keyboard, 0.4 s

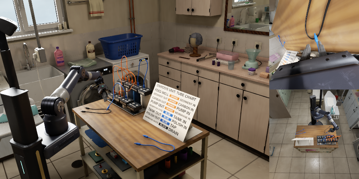R -299 855 1922, 29 80 -52, -37 60 71, 28. Base. Camera 935, -2 37 93, 100 6 0

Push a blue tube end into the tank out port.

> a2 f15 k1 e1
